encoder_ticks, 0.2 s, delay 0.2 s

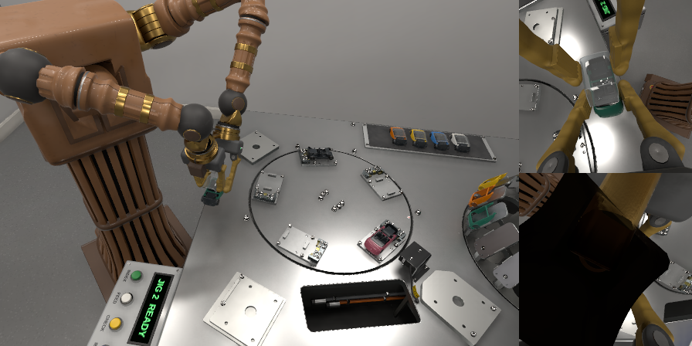R joints 111 -17 51 53 -33 -67 -75, 488 135 127, -11 16 -98, 81 59 0, 35. L joints 130 36 21 120 -122 -3 49, 468 163 86, 36 -50 -79, -81 -59 0, 41. Torso joints 420. Camera 1003 -131 726, -55 45 -70, 60 80 3
3313,1851,2623,2652,1674,1290,1191,35,3527,2454,2289,3411,661,2010,2603,41,420

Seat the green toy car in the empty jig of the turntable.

3313,1851,2623,2651,1674,1290,1190,29,3533,2442,2290,3408,670,2015,2607,20,420
